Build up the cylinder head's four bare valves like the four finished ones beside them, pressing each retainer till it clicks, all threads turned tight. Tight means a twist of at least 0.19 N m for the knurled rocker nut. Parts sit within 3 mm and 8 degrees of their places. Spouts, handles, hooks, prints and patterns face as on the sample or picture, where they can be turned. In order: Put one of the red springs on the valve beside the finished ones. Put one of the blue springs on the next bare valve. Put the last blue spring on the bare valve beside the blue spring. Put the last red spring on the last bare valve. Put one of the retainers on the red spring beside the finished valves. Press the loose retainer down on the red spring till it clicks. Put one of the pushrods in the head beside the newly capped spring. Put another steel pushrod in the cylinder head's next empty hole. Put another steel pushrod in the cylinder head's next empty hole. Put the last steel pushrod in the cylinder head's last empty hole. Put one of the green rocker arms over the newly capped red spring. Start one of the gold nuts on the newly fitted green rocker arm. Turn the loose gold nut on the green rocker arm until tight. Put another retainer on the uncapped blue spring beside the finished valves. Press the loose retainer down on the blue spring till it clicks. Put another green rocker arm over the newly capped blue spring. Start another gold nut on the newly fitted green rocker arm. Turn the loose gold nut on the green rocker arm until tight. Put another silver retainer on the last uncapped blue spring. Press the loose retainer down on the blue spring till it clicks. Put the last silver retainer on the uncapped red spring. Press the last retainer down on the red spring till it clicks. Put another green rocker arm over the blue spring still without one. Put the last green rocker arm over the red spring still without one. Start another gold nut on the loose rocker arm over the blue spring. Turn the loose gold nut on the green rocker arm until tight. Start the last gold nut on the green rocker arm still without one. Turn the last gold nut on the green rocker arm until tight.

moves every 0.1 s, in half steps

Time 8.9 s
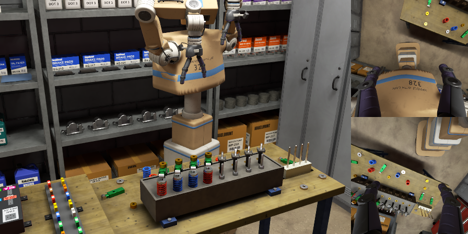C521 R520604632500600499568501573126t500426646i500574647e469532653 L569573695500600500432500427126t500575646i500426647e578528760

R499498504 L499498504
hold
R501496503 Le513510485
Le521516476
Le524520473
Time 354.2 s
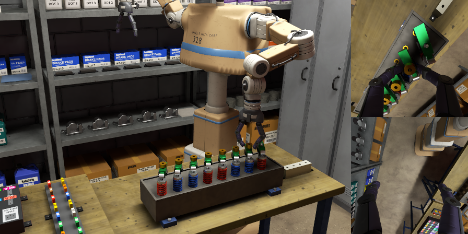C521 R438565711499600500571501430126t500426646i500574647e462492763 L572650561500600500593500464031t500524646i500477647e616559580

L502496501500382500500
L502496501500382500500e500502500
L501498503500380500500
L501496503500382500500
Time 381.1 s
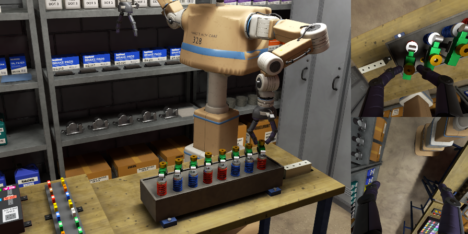C521 R438565711499600500571501430126t500426646i500574647e462492762 L585650568500600500403500477030t500524646i500478646e629553583

L501496503500382500500
L501496503500382500500
L501498503500382500500e497500498
L501498503500380500500
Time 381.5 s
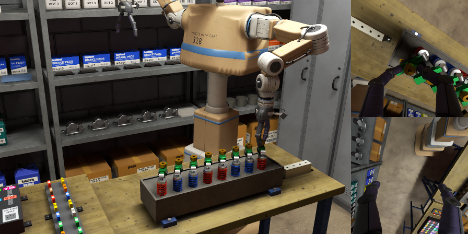C521 R438565711499600501571501430126t500426646i500574647e462493762 L585650568500600500456500410030t500524646i500477646e630554583

L499496502500384500500
L501496503500384500500e495500497
L501496503500382500500
L501496503500382500500
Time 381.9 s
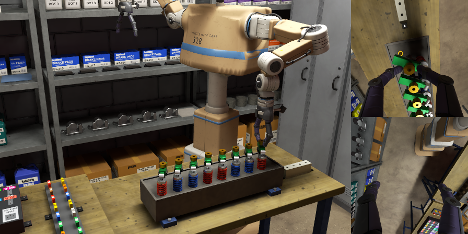C521 R438565711499600500571501430126t500426646i500574647e462492762 L585650568499600500540500408030t500524646i500477646e630554584

L501498503500382500500
L501498503500380500500
L501498503500382500500e495498497
L501496503500382500500
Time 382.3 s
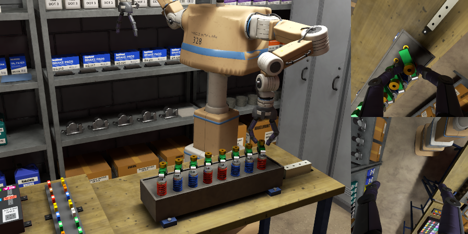C521 R438565711499600500571501430126t500426646i500574647e462493762 L585650568500600500596500472030t500524646i500477646e630555584

L499496502500380500500
L501496503500382500500
L501498503500382500500
L501498503500382500500
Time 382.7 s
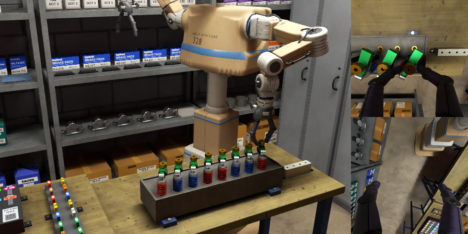C521 R438565711499600500571501430126t500426646i500574647e462493762 L585650568500600500584500555030t500524646i500477646e630556584

L501498503500382500500
L501496503500380500500e500496500
L502496501500390500500
L501496503500428500500
